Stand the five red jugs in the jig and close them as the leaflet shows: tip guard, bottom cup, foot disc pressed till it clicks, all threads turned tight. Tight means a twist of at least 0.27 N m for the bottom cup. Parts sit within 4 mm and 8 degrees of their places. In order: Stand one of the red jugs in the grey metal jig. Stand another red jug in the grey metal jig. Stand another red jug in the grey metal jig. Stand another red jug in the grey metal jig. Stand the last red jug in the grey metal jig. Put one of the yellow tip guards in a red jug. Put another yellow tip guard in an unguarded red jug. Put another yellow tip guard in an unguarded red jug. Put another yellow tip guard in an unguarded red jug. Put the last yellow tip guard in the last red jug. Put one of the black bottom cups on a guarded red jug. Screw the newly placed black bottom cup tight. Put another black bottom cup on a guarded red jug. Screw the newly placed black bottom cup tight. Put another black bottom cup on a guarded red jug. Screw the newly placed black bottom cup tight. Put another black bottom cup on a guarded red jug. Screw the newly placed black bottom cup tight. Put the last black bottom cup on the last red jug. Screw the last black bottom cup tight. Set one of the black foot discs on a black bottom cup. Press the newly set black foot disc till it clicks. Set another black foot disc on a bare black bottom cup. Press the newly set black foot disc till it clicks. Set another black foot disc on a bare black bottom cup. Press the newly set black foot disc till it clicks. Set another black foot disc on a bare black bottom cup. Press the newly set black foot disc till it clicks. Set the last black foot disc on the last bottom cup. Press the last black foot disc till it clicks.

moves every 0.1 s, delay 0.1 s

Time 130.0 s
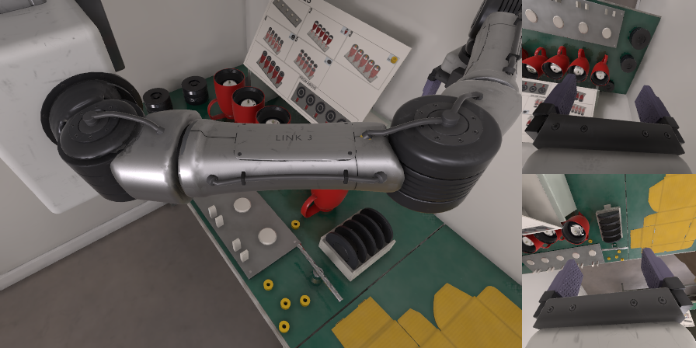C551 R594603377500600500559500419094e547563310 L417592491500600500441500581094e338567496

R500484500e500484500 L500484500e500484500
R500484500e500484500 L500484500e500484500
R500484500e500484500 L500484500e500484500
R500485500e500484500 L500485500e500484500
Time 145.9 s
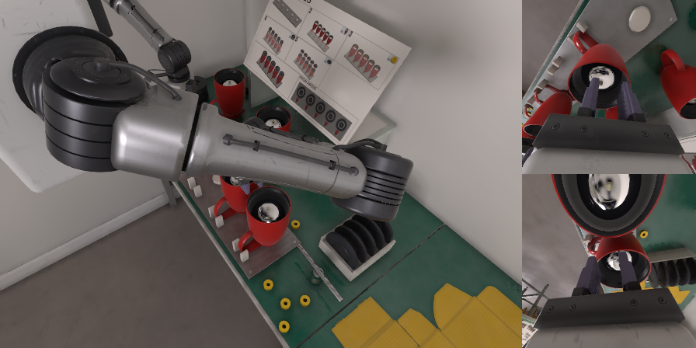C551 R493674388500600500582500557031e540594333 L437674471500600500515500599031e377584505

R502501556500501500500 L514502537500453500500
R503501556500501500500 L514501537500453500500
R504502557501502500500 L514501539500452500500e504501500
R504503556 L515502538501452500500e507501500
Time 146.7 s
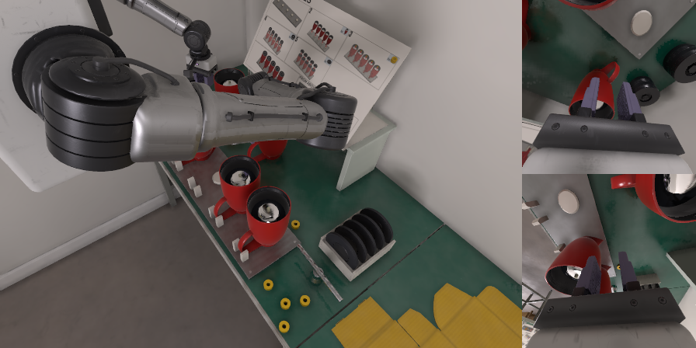C551 R496676436500600499585501553031e524598370 L449676503500600500405500530031e380587504

R505503550501501499500 L512504535501456500500e512506498
R503503540501501499500 L510503529501463500500
R502502527 L507502520500475500500
R502502514 L504501511500486500500
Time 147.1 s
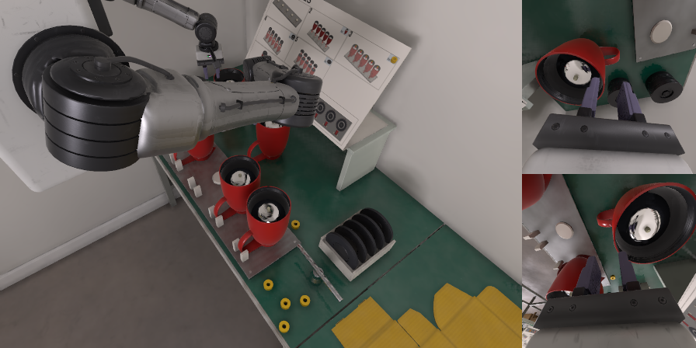C551 R497677454500600500585501552031e514599381 L453677516500600500403500476031e384589504

hold
hold
R501500499
hold
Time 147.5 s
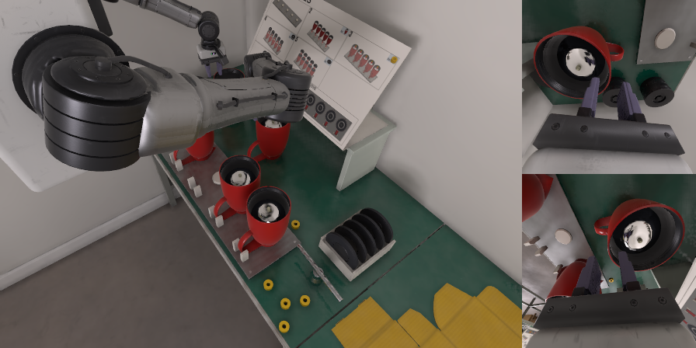C551 R498677458500600500586500552031e511599384 L454677519499600500407499464031e386590503

hold
R501508501500501500500 L500508501500499500500
R501517502500502500500 L501517501500498500500
R500524501 L500524500500498500500
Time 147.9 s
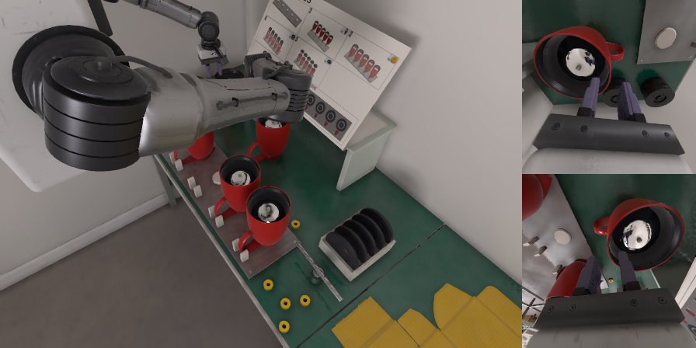C551 R498679458500600500586500551031e509601384 L454679519500600500407500464031e387592503

R500526500500501500500 L500525500500498500500
R500521500 L500520500
R500513500500500500469 L500513500501500499469
R500506501
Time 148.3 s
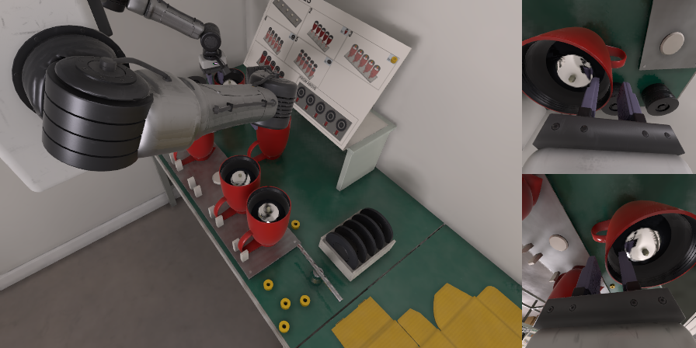C551 R498689458500600500587500550031e503606386 L454688519500600500408500461031e390596501

L500501500500500500500
hold
hold
hold
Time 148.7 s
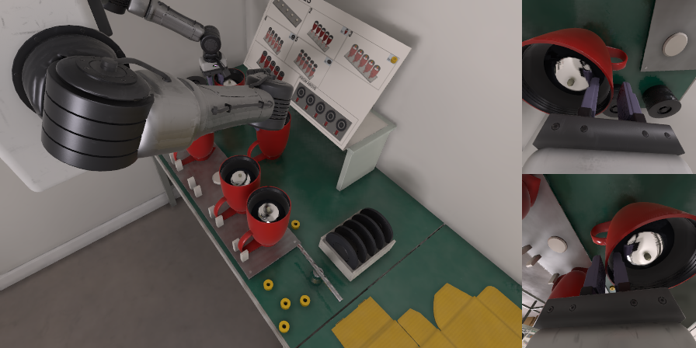C551 R498690458500600500587500550011e502606386 L454689519500600500408500462031e390597501

hold
hold
hold
hold
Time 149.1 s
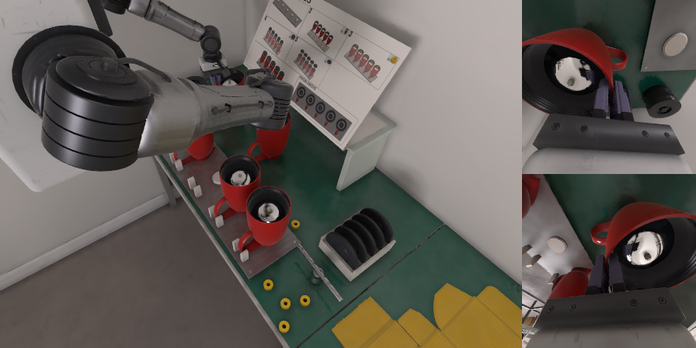C551 R498690458500600500587500550006e502606386 L454689519500600500408500462006e390597501

R500499500
R498496498 L498497499
R494492495 L494493495500499500500
R480486487501499500500e522491489 L481487485500497500500e476486507
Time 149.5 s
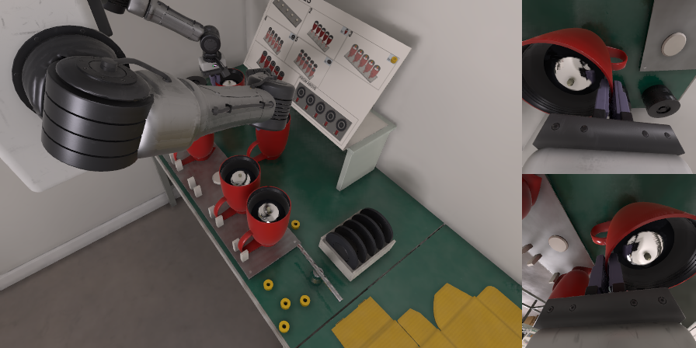C551 R497688457500600499587501550006e504606385 L453688518500600500408500461006e388596501

R465481476501498499500e527489484 L466483474500495500500e461481508
R455481467500497500500e524491484 L455482466500494500500e453480506
R452483465499497500500e517495487 L453483463500493500500e452481501
R453484465500497500500e511498490 L454484463500493499500e454483498
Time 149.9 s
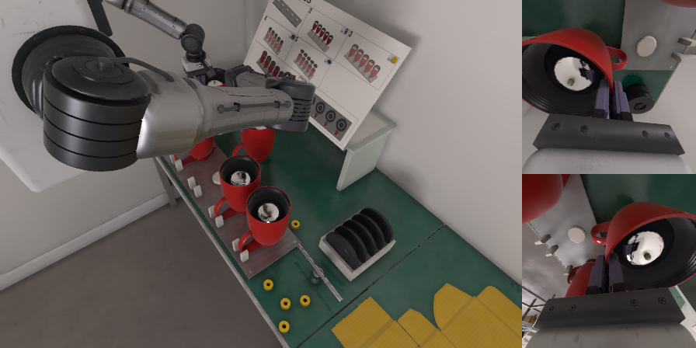C551 R482682447500600500585500553006e513602380 L439682507499600501411500455006e375590503

R452485465500497500500e507499493 L453484463499493499500e456482496
R452485464500497501500e503501496 L453485462499493500500
R454487465500497500500e499503499 L455486464500494500500
R461494470500497500500e496506500 L463493470500495500500
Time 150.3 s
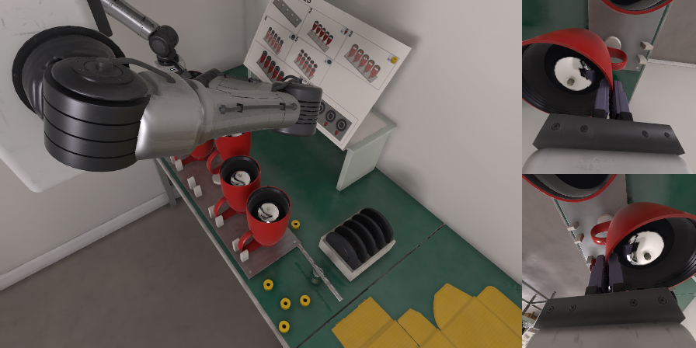C551 R462675431500600500583500556006e516602376 L419675491500600500416500446006e357582501

R470503478e492510501 L471504477499496500500
R484515488500499500500e491513499 L485516487
R494523495e491514498 L494523495
R499523499e492512498 L499523500
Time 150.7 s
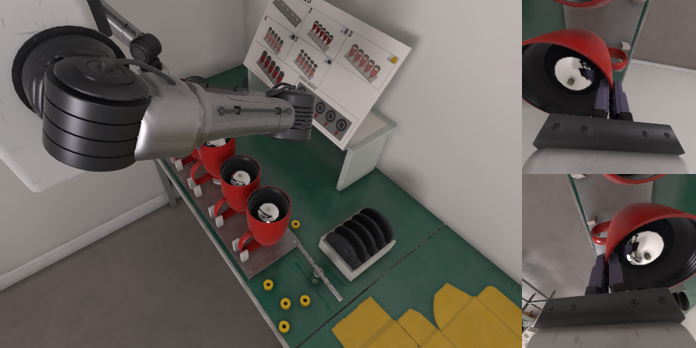C551 R452679423500600500581500558006e514606376 L409679482500600499419499442006e349580499

R500517500e494508499 L500517501
R500510501 L500510501
R500505501 L501505500
hold
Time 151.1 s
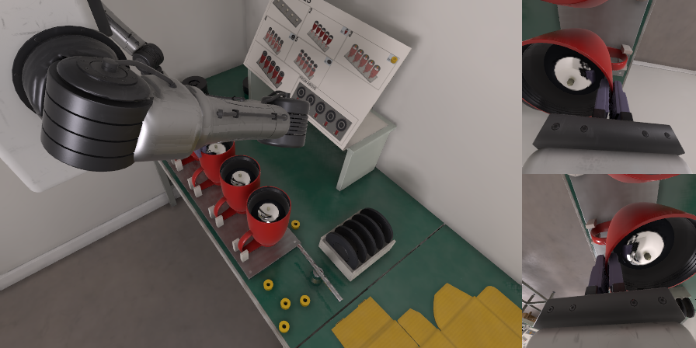C551 R451686423500600500581500558006e511610375 L409686482500600500418500442006e352584499

hold
R501499500
hold
L500499500500500500500
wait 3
R500500501500500500522 L500500500500500500522
hold
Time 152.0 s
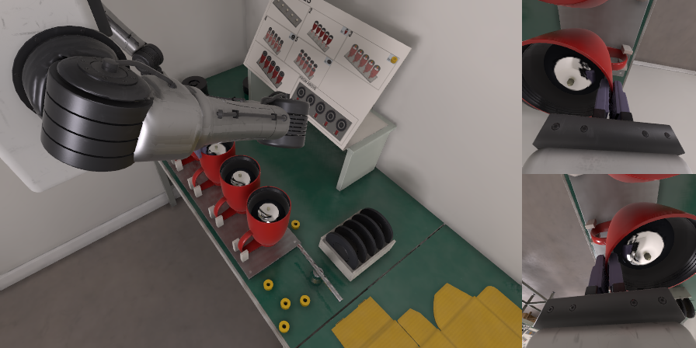C551 R452686423500600500581500558006e511610375 L409686482500600500418500442006e352584499

hold
hold
hold
hold
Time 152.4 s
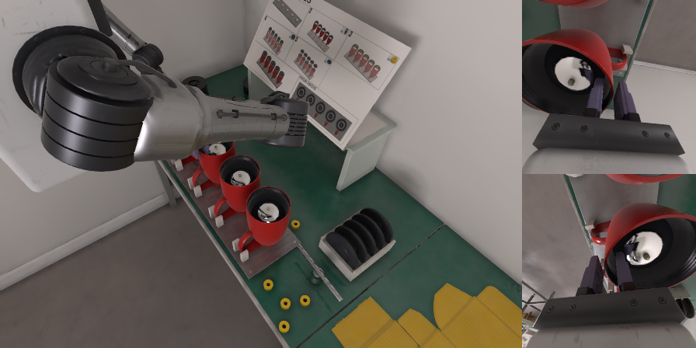C551 R452686423500600500581500558028e511610375 L409686482500600500418500442028e352584499

hold
R500495499 L500499501
R500490499 L500497501
R502482494 L500493500
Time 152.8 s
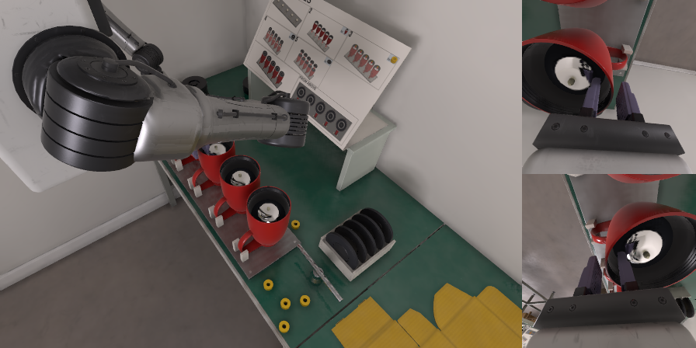C551 R452685423500600500581500558028e511610375 L409686482500600500418500442028e352584499

R503477486500501500514 L500488499500501500500
R507478472 L500485497500504500500
R512483459500502500500 L499484496500507500500
R518491447500503500500e529494464 L497486493500512500500
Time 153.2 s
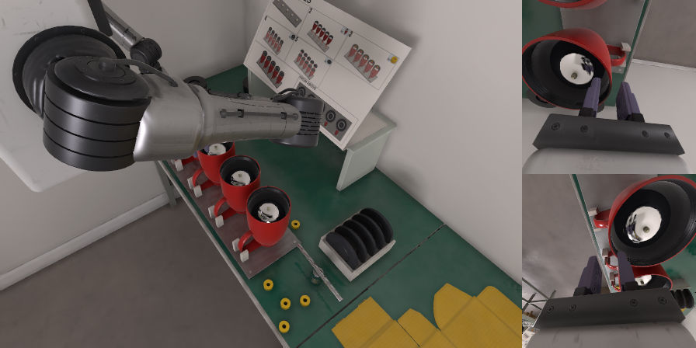C551 R455675412500600500582500557028e520606368 L409680481500600500416500447028e349581499

R523498440499504500500e530495456 L496488490500517500500
R527502438499504500500e529495448 L495492487500522500500
R529504439500504500500e527494443 L494494485500527500500
R530505439500504500500 L493496483500530500500
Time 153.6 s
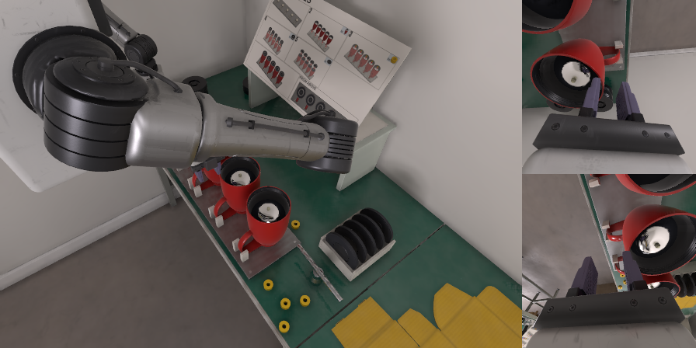C551 R466675386500600501586500552042e533603347 L407676476500600500403500476028e347578498

R530506439499504500500 L492498483500530500500
R529505439499504500500 L492498482500531500500
R529506441500504500500e506490420 L492498482500531500500
R529510445500504500500e496494415 L492499483500531501500
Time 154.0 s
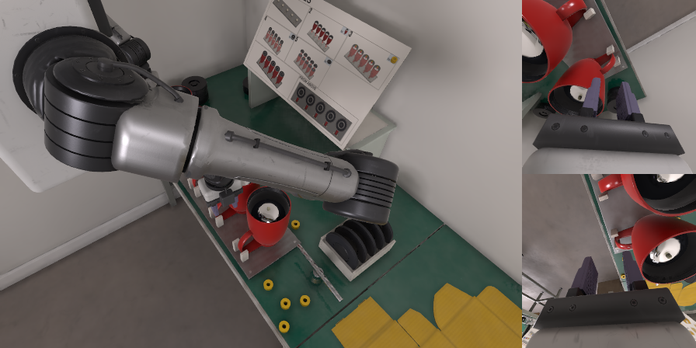C551 R479678361500600501588500547042e539599316 L404674469501600501402501521028e346578498

R529517450499503500500e491493426 L492500482500531501500
R529528460500503499500e489495445 L492499482500532500500
R529537470500504499500e487501461 L492499483499531500500
R528547478500504500500 L492500484499530500500
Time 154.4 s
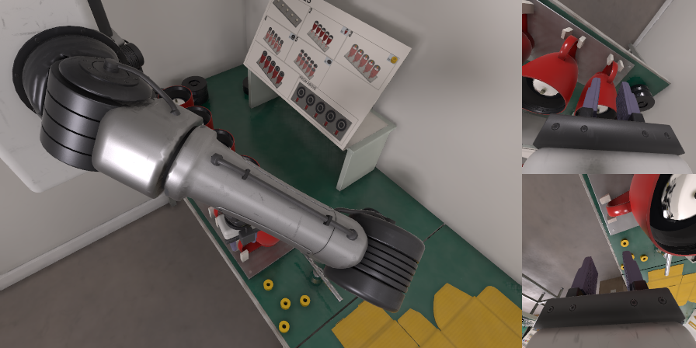C551 R490686345500600500590500543042e536597294 L401674462500600500419500558028e346579498

R528555484500504500500 L493501483500530500500
R527557489500504500500 L494500485500527500500
R525555491500504500500 L495500488500522500500
R519542493 L496500492500515500500
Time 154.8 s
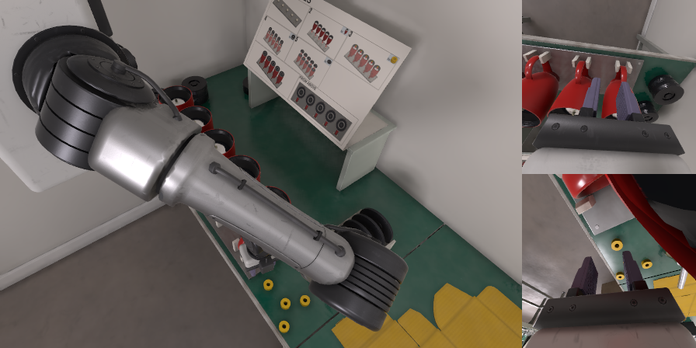C551 R502713337500600500593500537042e531605292 L397674455500600500452500588028e347581498

R513528495 L497500494500509500500
R507514498500501500500 L499500497500505500500
hold
hold
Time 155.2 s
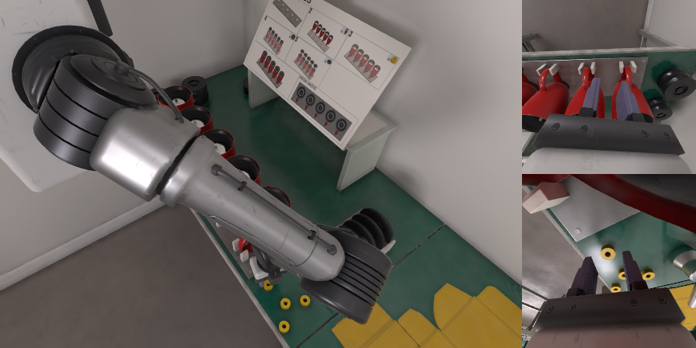C551 R506720336499600500594501535042e530608294 L397674453500600500461500592028e347581498

R500499500
R500500500
R500505498
R499512496e498506505
R498519495e496511507 Le503498501
